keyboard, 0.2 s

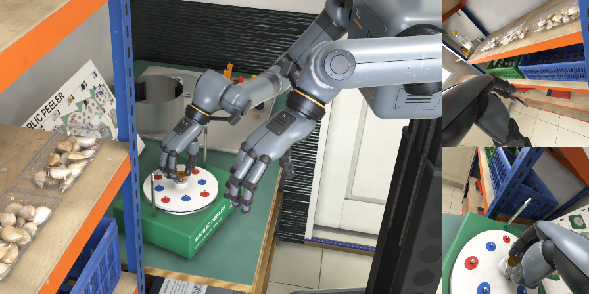R -70 828 1164, 0 100 0, -79 0 -62, 19, tips 17 28 124, 25 63 125, 6 64 124, -13 42 57. L 87 573 783, 0 100 1, 81 -1 59, 96, tips 17 13 122, 29 -106 123, 6 -107 125, -18 -107 121. Base. Camera 958, 2 54 84, 100 -3 0

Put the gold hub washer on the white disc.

R> f1 x15
